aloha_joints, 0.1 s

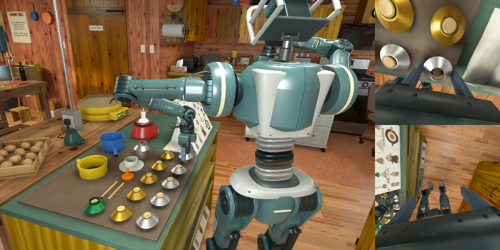R joints 120 37 -93 106 -63 98 -110, 396 -131 376, 0 0 -100, 0 -100 0, 110. L joints 84 73 -122 134 -119 65 134, 272 276 44, 0 0 -100, 91 -41 0, 68. Torso joints 482. Base. Camera -680 419 566, 92 -14 -36, -14 -99 3
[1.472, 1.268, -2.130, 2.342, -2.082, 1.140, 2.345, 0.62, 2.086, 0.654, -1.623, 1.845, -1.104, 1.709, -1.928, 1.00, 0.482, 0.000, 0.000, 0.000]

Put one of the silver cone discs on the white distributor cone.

[1.557, 1.331, -2.064, 2.417, -1.967, 1.244, 2.301, 0.53, 2.086, 0.654, -1.623, 1.845, -1.104, 1.709, -1.928, 1.00, 0.482, 0.000, 0.000, 0.000]
